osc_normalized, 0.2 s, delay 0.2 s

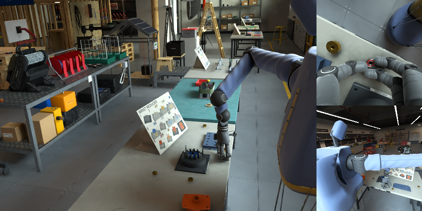R 439 -381 4, 1 0 -100, -41 91 -1, 3, tips 0 -16 159, 15 20 161, -15 -1 156. Base. Camera 282 1134 871, 31 -89 -33, -95 -31 -5

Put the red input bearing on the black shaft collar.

[0.001, 0.001, 0.054, 0.000, 0.000, 0.000, 1.00, 0.000, 0.000, 0.000, 0.000, 0.000, 0.000, 0.000, 0.000, 0.000, 0.000, 0.000, 0.000]
